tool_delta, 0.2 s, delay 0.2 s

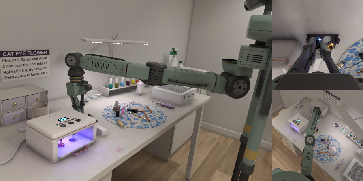R -230 405 943, 12 99 -8, 56 0 83, 11. Base. Camera 458, 2 28 96, 100 -9 0

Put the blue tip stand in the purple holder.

R502499501500507500498 B500500500
